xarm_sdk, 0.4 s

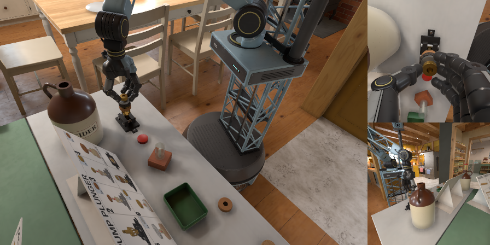R 652 102 165, 0 0 -100, -93 -36 0, 27, tips 0 -24 176, 30 17 177, 0 26 179, -30 17 177. Camera 710 849 767, -29 -63 -72, -94 34 7
arm.set_servo_cartesian([651.7, 102.2, 164.7, -179.9, 0.0, -68.7])
arm.set_gripper_position(148)
arm.move_thumb(0.0, -24.0, 175.9)
arm.move_index(30.3, 17.1, 176.6)
arm.move_middle(0.0, 25.9, 178.8)
arm.move_ring(-30.3, 17.1, 176.6)

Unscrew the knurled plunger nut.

arm.set_servo_cartesian([650.6, 101.8, 164.4, -180.0, 0.0, -63.4])
arm.set_gripper_position(147)
arm.move_thumb(0.0, -25.4, 176.0)
arm.move_index(30.3, 19.0, 176.6)
arm.move_middle(0.0, 26.7, 178.8)
arm.move_ring(-30.3, 19.0, 176.6)
